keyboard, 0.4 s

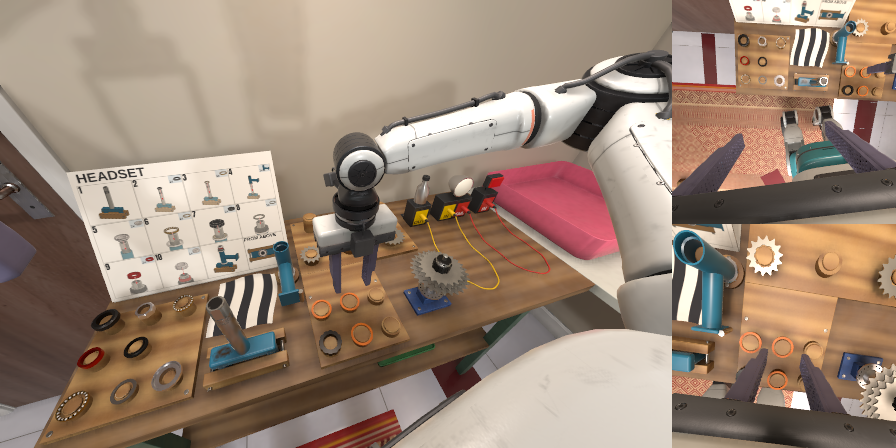R 32 385 281, 1 100 0, 96 -1 29, 52. L -244 90 52, 0 100 0, 89 0 46, 128. Base. Camera 474, 0 64 77, 100 0 0

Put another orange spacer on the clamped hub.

R> f32 s1
